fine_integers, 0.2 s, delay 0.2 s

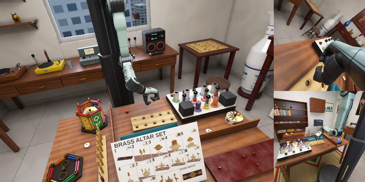R 412 -38 117, 15 7 -99, 4 100 8, 9, tips 22 36 129, 24 75 131, 8 52 90, -13 49 80. Base. Camera 1054 -603 818, -68 47 -56, 62 78 -10
41215,-3751,11735,668,29879,1138,888,2208,3554,12885,2360,7476,13077,770,5229,8996,-1327,4863,7976,0,0,0

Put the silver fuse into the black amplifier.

39758,-13132,8405,775,29502,1236,624,2223,3843,12863,2361,7358,13081,768,5235,8898,-1327,4763,7976,21,0,-7
